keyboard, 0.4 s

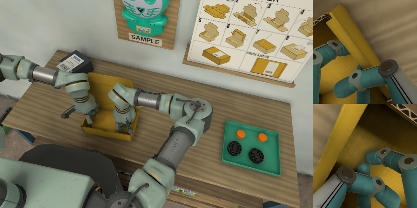R -102 872 448, -1 100 1, -99 -1 16, 19, tips 0 31 95, 8 4 142, -11 4 142. L -268 840 475, -5 100 2, -98 -5 18, 37, tips 0 -28 102, 20 -16 147, -21 -16 148. Base. Camera 884, 3 84 54, 100 -4 0

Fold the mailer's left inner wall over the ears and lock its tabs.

R> z5 L> a7 r4 w1 i1 j2 x15 index -4 11 -5 middle 3 11 -5
